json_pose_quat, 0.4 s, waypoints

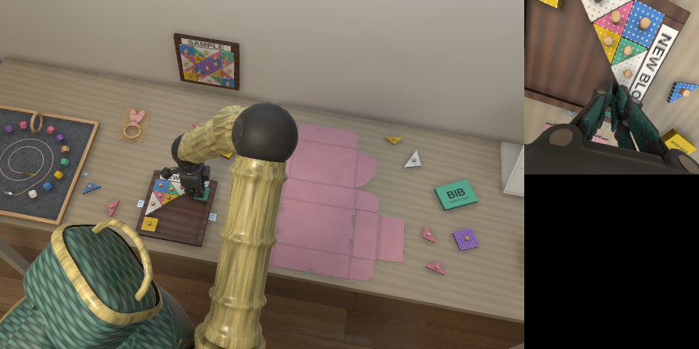R 545 179 835, 0 0 -100, 91 42 0, 11. Base. Camera 22 -312 2251, 42 22 -88, 51 -86 3
{"arm": {"position": [0.545, 0.179, 0.835], "rotation": [0.002, 0.540, 0.841, -0.001], "gripper": 0.011}, "base": [0.000, 0.000, 0.000]}

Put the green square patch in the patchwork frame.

{"arm": {"position": [0.546, 0.180, 0.835], "rotation": [0.001, 0.540, 0.842, 0.001], "gripper": 0.026}}
